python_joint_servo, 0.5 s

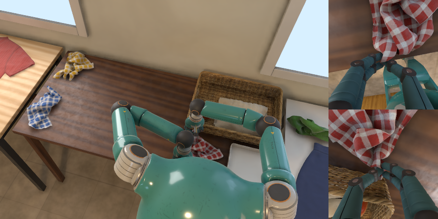R joints 91 17 -81 82 79 -80 -26, 424 87 822, 3 1 -100, -34 94 0, 0, tips 0 -9 146, 12 5 147, -12 5 147. L joints 69 46 -76 139 -117 93 1, 245 99 823, 0 0 -100, -26 -97 0, 0, tips 0 6 146, 12 -6 147, -12 -5 147. Torso joints 467. Base. Camera -325 37 2050, 56 15 -81, 28 -96 2
right.servo_j([1.596, 0.291, -1.417, 1.423, 1.371, -1.393, -0.450])
right.gripper.move(0.000)
right.move_thumb(0.000, -0.009, 0.146)
right.move_index(0.012, 0.005, 0.147)
right.move_middle(-0.012, 0.005, 0.147)
left.servo_j([1.200, 0.803, -1.326, 2.431, -2.037, 1.620, 0.012])
left.gripper.move(0.000)
left.move_thumb(0.000, 0.006, 0.146)
left.move_index(0.012, -0.006, 0.147)
left.move_middle(-0.012, -0.005, 0.147)
torso.move(0.467)
base.move(0.000, 0.000, 0.000)

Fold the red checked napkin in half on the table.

right.servo_j([1.640, 0.312, -1.349, 1.461, 1.430, -1.482, -0.209])
right.move_thumb(0.000, -0.001, 0.143)
right.move_index(0.012, 0.000, 0.145)
right.move_middle(-0.012, -0.003, 0.144)
left.servo_j([1.256, 0.951, -1.244, 2.488, -1.891, 1.591, -0.173])
left.move_thumb(0.000, -0.003, 0.142)
left.move_index(0.012, 0.001, 0.144)
left.move_middle(-0.012, 0.001, 0.145)
